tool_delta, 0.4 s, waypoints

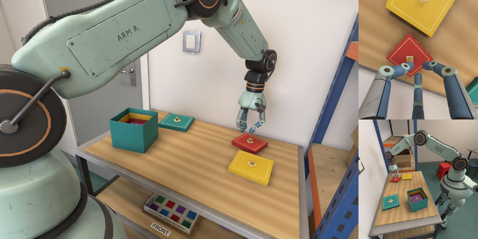R 268 332 644, -1 100 -1, -85 -1 52, 22, tips 0 -19 147, 17 10 147, -16 9 146. Base. Camera 417, 1 43 90, 100 -3 0

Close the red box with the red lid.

R487478506500499504501i500499499m500500499
